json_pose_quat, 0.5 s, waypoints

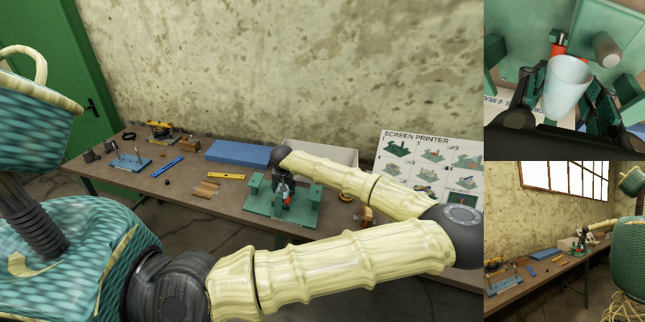R 618 -417 94, 33 -8 -94, 23 97 0, 57. Base. Camera -130 -387 762, 80 16 -57, 16 -99 -4
{"arm": {"position": [0.618, -0.417, 0.094], "rotation": [0.171, 0.112, 0.979, -0.021], "gripper": 0.057}, "base": [0.000, 0.000, 0.000]}

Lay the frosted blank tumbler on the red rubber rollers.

{"arm": {"position": [0.617, -0.418, 0.073], "rotation": [0.171, 0.112, 0.979, -0.020], "gripper": 0.051}}
